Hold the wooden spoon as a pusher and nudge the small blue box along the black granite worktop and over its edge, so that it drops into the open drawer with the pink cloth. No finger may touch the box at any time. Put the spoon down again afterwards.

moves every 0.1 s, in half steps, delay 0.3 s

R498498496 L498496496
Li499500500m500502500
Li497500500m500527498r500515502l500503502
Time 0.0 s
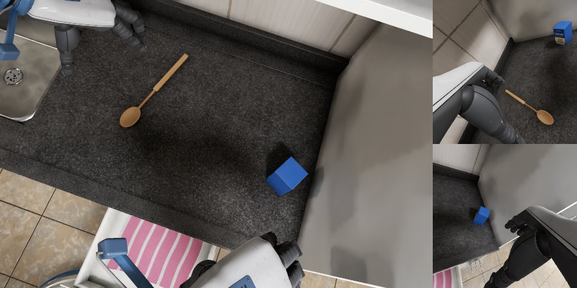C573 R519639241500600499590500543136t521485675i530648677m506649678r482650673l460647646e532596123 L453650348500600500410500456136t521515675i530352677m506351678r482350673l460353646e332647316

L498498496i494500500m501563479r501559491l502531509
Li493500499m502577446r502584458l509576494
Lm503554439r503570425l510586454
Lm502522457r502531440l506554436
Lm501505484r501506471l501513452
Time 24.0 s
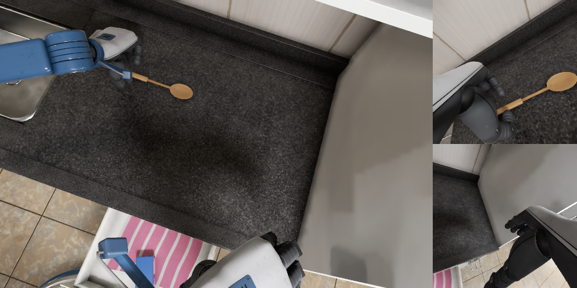C573 R519639241500600499590501543136t521485675i530648677m506649678r482650673l460647646e532595123 L457702370510599496472499404025t524465655i524401656m509438602r486442589l470445581e331647315

L474432459m500500501r500501502
L477446465l501500501
L484464474
L490478485
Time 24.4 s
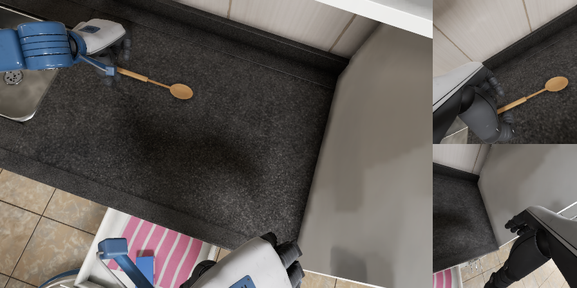C573 R519639241500600499590501543136t521485675i530648677m506649678r482650673l460647646e532595123 L452686362510599497473500404025t524466655i524401656m509438605r486442593l469445584e324636317

L494490492
hold
hold
hold
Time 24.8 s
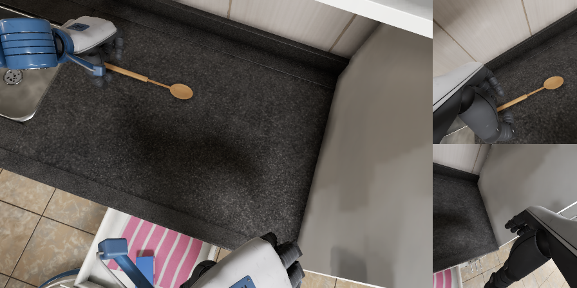C573 R519639241500600499590501543136t521485675i530648677m506649678r482650673l460647646e532595123 L450681358510599496472499404025t524466655i524401656m509438605r486443594l470445585e322631318

hold
hold
L496496497
hold
hold
L495496496
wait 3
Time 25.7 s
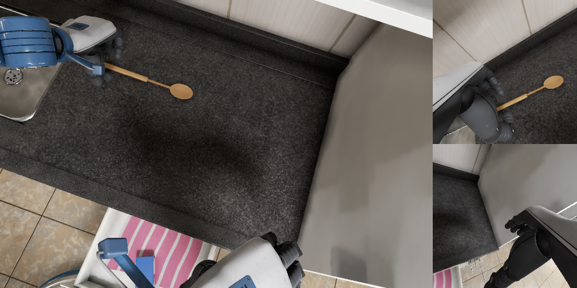C573 R519639241500600499590501543136t521485675i530648677m506649678r482650673l460647646e532595123 L450681358509599496472498404025t524466655i524401656m509438605r486443594l470445585e322631318

hold
hold
hold
hold
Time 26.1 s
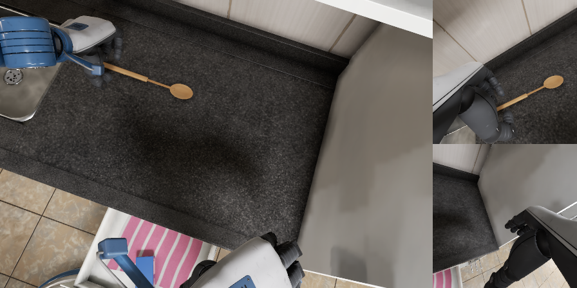C573 R519639241500600499590501543136t521485675i530648677m506649678r482650673l460647646e532595123 L450681358509599496472498404025t524466655i524401656m509438605r486443594l470445585e322631318

hold
hold
hold
hold
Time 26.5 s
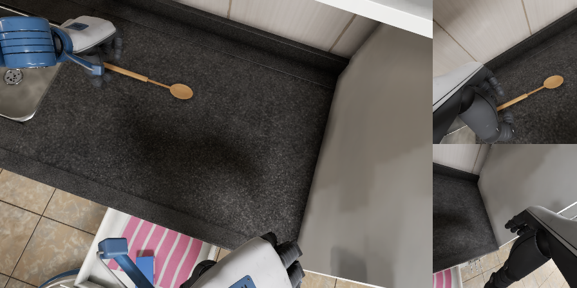C573 R519639241500600499590501543136t521485675i530648677m506649678r482650673l460647646e532595123 L450681358509599496472498404025t524466655i524401656m509438605r486443594l470445585e322631318

done
